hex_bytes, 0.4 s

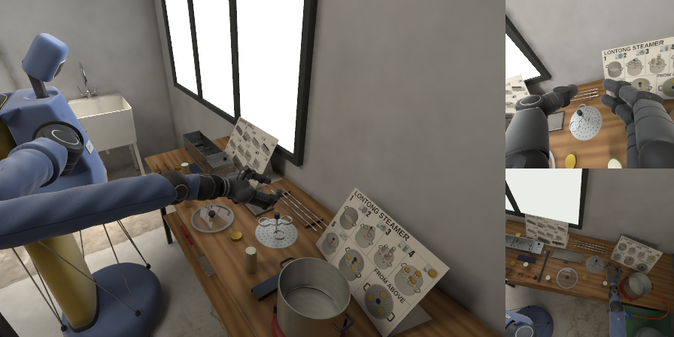R 53 557 800, 77 38 52, 42 31 -85, 41, tips 0 -33 177, 15 31 178, -15 31 178. Base. Camera 916, -1 51 86, 100 1 0

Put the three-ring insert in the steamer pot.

66784F9927A1703883BAC800800800800800800800800800800800800
